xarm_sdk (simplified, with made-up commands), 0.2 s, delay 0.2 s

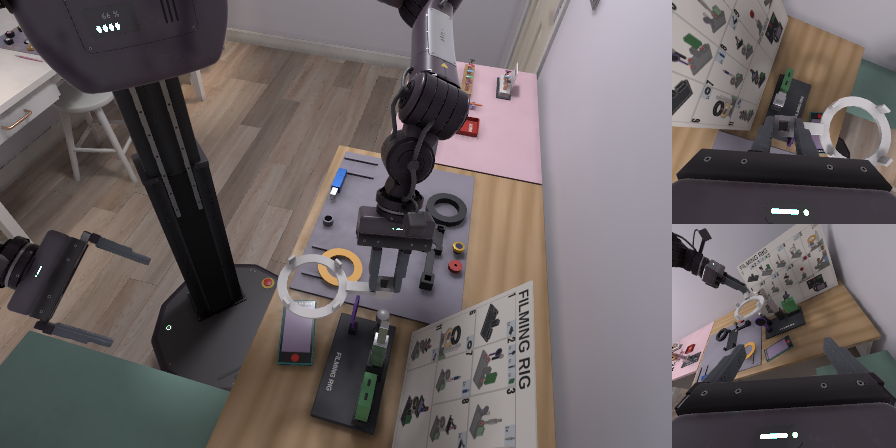R 381 -164 291, 50 71 -50, 60 -70 -39, 110. L 523 198 251, 32 -28 -91, -53 -84 7, 28. Base. Camera 807 -78 833, -56 35 -75, 50 86 3
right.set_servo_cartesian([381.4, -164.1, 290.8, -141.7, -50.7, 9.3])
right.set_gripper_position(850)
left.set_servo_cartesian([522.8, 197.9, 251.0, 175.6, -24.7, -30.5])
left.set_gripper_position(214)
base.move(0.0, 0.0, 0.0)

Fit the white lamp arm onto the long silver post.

right.set_servo_cartesian([381.5, -164.4, 290.7, -141.8, -50.8, 9.4])
left.set_servo_cartesian([564.6, 173.2, 242.2, 180.2, -29.8, -45.7])
left.set_gripper_position(105)
base.move(-0.2, 0.1, 0.0)
